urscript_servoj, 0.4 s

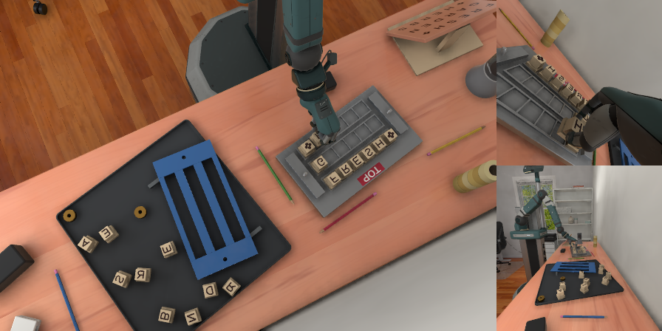R joints -87 43 118 -25 -8, 82 542 823, 9 11 -99, -6 99 10, 12, tips 15 27 124, 16 65 125, 7 43 69. Torso joints 637. Base. Camera 387 768 1849, -10 -22 -97, -90 44 0
servoj([-1.5125, 0.7501, 2.0648, -0.4293, -0.1475])
rq_move(223)
set_thumb([0.015, 0.027, 0.124])
set_index([0.016, 0.065, 0.125])
set_middle([0.007, 0.043, 0.069])
set_torso([0.637])
set_base([0.000, 0.000, 0.0000])

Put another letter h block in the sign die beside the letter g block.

servoj([-1.5145, 0.7753, 2.0531, -0.4442, -0.1450])
rq_move(255)
set_thumb([0.016, 0.030, 0.123])
set_index([0.015, 0.062, 0.124])
set_base([0.000, 0.000, -0.0003])
